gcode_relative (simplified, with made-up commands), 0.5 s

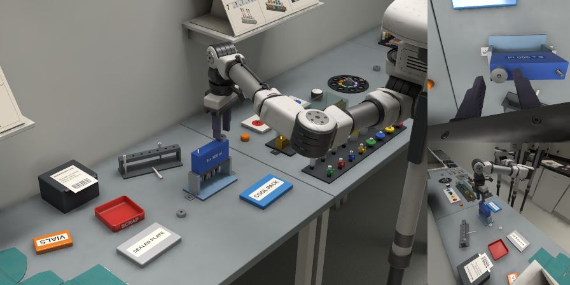R 632 280 160, 0 0 -100, -21 98 0, 40. Base. Camera -413 1424 1038, 59 -63 -51, -73 -68 0

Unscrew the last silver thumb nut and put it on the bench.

G91 G1 X0.4 Y-0.1 Z-14.2 A0.0 B0.0 C-10.0 S14.5
